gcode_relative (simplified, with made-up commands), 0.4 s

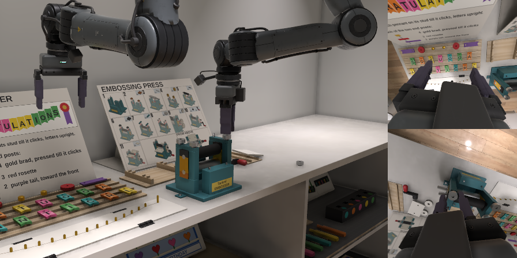R 167 -131 169, 0 -1 -100, -47 88 0, 32. L 400 246 253, 10 0 -99, -29 -96 -3, 94. Base. Camera -635 790 413, 70 -69 -20, -70 -71 1

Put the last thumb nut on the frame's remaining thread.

T1 G91 G1 X0.0 Y-5.5 Z2.1 A-0.2 B0.1 C1.8 S38.7
